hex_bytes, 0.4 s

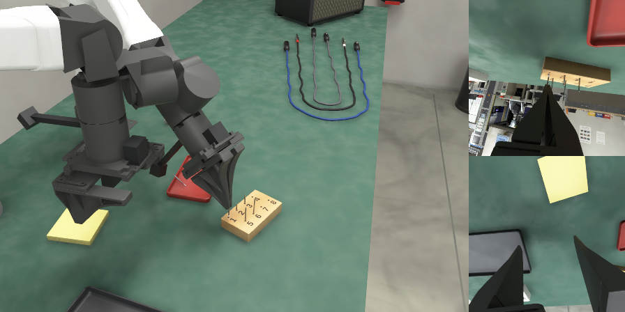R -204 408 476, 1 100 -4, 26 3 96, 75. L -13 473 546, 58 68 -46, 62 0 78, 1. Camera 523, 0 57 82, 100 -1 0

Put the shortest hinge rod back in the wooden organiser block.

80080080080080080000084B8068218057CB80FFFF
